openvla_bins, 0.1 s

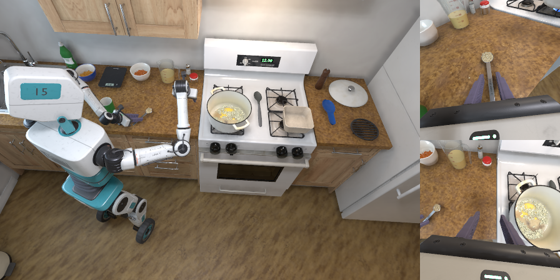R -124 -241 1446, 6 8 100, 99 14 -7, 60. L -474 -149 1628, 47 -10 88, 76 55 -34, 34. Base. Camera 2216, 2 -56 -83

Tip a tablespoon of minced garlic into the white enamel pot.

128 128 128 128 128 128 120 128 128 129 128 128 128 69 128 128 128
